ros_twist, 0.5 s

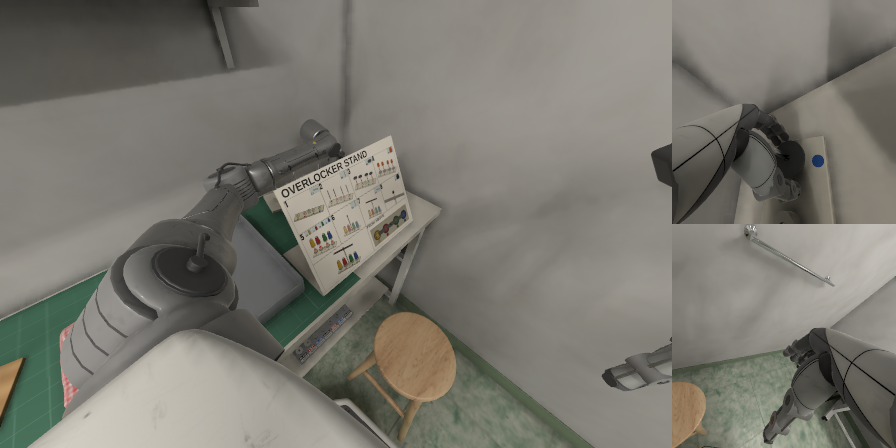R 349 -161 323, 0 0 -100, 54 -84 0, 104, tips 9 -10 133, 25 112 135, 7 113 135, -11 113 131. L 761 565 43, 1 0 -100, -99 -11 -1, 65, tips 12 -10 134, 26 -91 136, 7 -92 136, -11 -44 68. Base. Camera 119 53 554, 56 45 -70, 62 -78 0

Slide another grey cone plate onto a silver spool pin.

right_twist: {linear: {x: 0.000, y: 0.000, z: 0.000}, angular: {x: 0.00, y: 0.00, z: 0.00}}
right_gripper: {position: 0.104}
right_thumb: {thumb_x: 0.000, thumb_y: 0.000, thumb_z: 0.000}
right_index: {index_x: 0.000, index_y: 0.000, index_z: 0.000}
right_middle: {middle_x: 0.000, middle_y: 0.000, middle_z: 0.000}
right_ring: {ring_x: 0.000, ring_y: 0.000, ring_z: 0.000}
left_twist: {linear: {x: -0.022, y: -0.010, z: 0.141}, angular: {x: 0.00, y: 0.00, z: -0.05}}
left_gripper: {position: 0.069}
left_thumb: {thumb_x: 0.000, thumb_y: 0.005, thumb_z: -0.002}
left_index: {index_x: 0.000, index_y: -0.006, index_z: 0.000}
left_middle: {middle_x: 0.000, middle_y: -0.005, middle_z: 0.000}
left_ring: {ring_x: 0.000, ring_y: 0.001, ring_z: 0.004}
cmd_vel: {linear: {x: 0.000, y: 0.000}, angular: {z: 0.000}}
